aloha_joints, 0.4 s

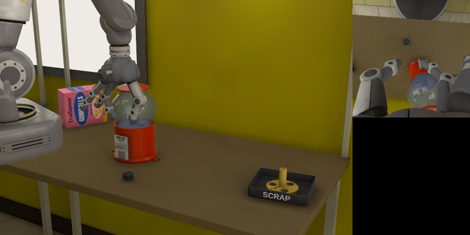R joints 5 9 19 134 -17 44 -106, 420 82 197, 0 0 -100, -37 93 0, 47, tips 0 -36 175, 30 125 157, 0 34 178, -30 119 162. Torso joints 728. Camera -275 -1084 591, 58 76 -29, 79 -61 -1
[0.087, 0.161, 0.330, 2.331, -0.291, 0.771, -1.842, 0.31, 0.000, -0.036, 0.175, 0.030, 0.125, 0.157, 0.000, 0.034, 0.178, -0.030, 0.119, 0.162, 0.728]

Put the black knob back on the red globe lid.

[0.082, 0.348, 0.257, 2.413, -0.362, 0.464, -1.778, 0.31, 0.000, -0.037, 0.175, 0.030, 0.125, 0.157, 0.000, 0.034, 0.178, -0.030, 0.122, 0.159, 0.728]
